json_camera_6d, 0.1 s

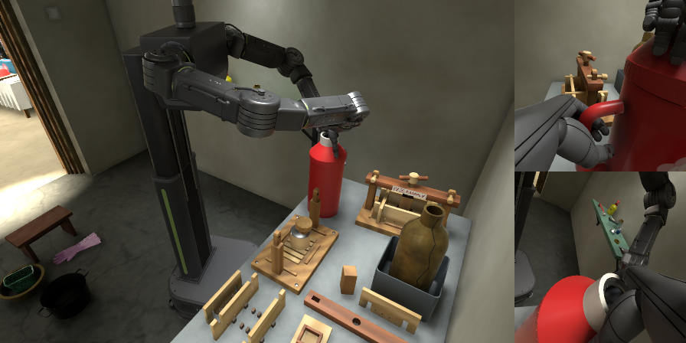R 239 -81 1002, 5 82 57, -20 -55 81, 81, tips 12 -14 102, 18 89 104, 3 89 105, -11 88 102, -23 85 87. L 281 -18 1124, -34 93 -15, -87 -24 44, 12, tips 13 -27 104, 18 -51 106, 3 -52 105, -10 -52 102, -23 -54 92. Base. Camera 769, -5 -83 -56
{"right": {"position": [0.239, -0.081, 1.002], "rotation": [-0.978, 0.154, -0.139, -0.202, -0.551, 0.810], "gripper": 0.081, "thumb": [0.012, -0.014, 0.102], "index": [0.018, 0.089, 0.104], "middle": [0.003, 0.089, 0.105], "ring": [-0.011, 0.088, 0.102], "little": [-0.023, 0.085, 0.087]}, "left": {"position": [0.281, -0.018, 1.124], "rotation": [-0.368, -0.282, -0.886, -0.866, -0.243, 0.437], "gripper": 0.012, "thumb": [0.013, -0.027, 0.104], "index": [0.018, -0.051, 0.106], "middle": [0.003, -0.052, 0.105], "ring": [-0.010, -0.052, 0.102], "little": [-0.023, -0.054, 0.092]}, "base": [0.000, 0.000, 0.000]}

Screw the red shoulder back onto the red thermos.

{"right": {"position": [0.240, -0.063, 1.008], "rotation": [-0.920, -0.185, 0.344, 0.389, -0.529, 0.754], "gripper": 0.075, "thumb": [0.014, -0.001, 0.105], "index": [0.018, 0.074, 0.108], "middle": [0.003, 0.082, 0.106], "ring": [-0.011, 0.088, 0.102], "little": [-0.024, 0.086, 0.086]}, "left": {"position": [0.282, -0.017, 1.124], "rotation": [-0.365, -0.281, -0.887, -0.867, -0.245, 0.434], "gripper": 0.012, "thumb": [0.013, -0.027, 0.104], "index": [0.018, -0.051, 0.106], "middle": [0.003, -0.053, 0.105], "ring": [-0.010, -0.052, 0.102], "little": [-0.022, -0.052, 0.092]}, "base": [0.000, 0.000, 0.000]}
